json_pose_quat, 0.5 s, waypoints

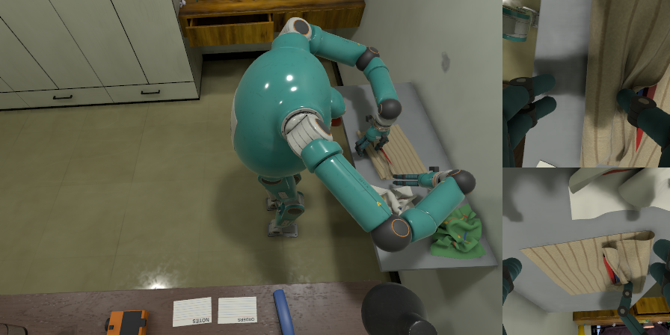R 447 -234 903, -1 53 -85, -100 0 1, 119, tips 0 -69 145, 12 68 147, -12 67 147. L 329 -69 866, -1 -2 -100, 97 22 -1, 55, tips 0 37 145, 12 -36 147, -12 -35 147. Base. Camera -124 -741 1840, -3 53 -85, 100 -2 -5
{"right": {"position": [0.447, -0.234, 0.903], "rotation": [0.192, -0.680, 0.680, 0.197], "gripper": 0.119, "thumb": [0.000, -0.069, 0.145], "index": [0.012, 0.068, 0.147], "middle": [-0.012, 0.067, 0.147]}, "left": {"position": [0.329, -0.069, 0.866], "rotation": [0.003, 0.623, 0.782, -0.008], "gripper": 0.055, "thumb": [0.000, 0.037, 0.145], "index": [0.012, -0.036, 0.147], "middle": [-0.012, -0.035, 0.147]}, "base": [0.000, 0.000, 0.000]}

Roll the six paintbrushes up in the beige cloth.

{"right": {"index": [0.012, 0.067, 0.147], "middle": [-0.012, 0.067, 0.146]}, "left": {"position": [0.319, -0.071, 0.864], "rotation": [0.002, 0.624, 0.782, -0.009], "middle": [-0.012, -0.036, 0.147]}}
